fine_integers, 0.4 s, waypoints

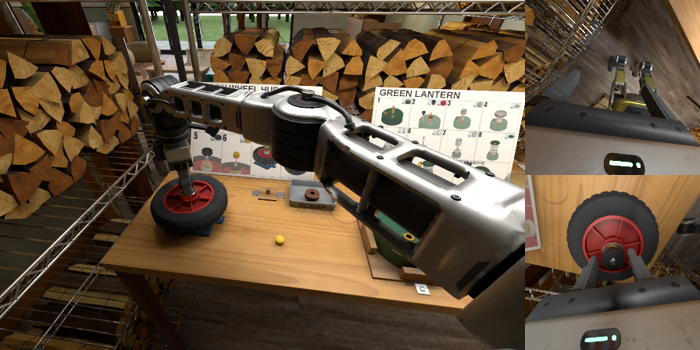R 590 -40 127, 0 0 -100, -100 2 0, 52. L 257 224 311, 0 0 -100, 0 -100 0, 110. Base. Head -24 37. Camera 119 -35 473, 73 -32 -60, -40 -91 0
59000,-3963,12718,21933,-22485,-23,5228,25729,22444,31076,31415,0,-2,11000,0,0,0,-4166,6473

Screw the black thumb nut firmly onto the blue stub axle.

59022,-3996,12731,29600,-10538,7,5228,25726,22453,31073,31414,0,-1,11000,8,0,3,-4164,6473
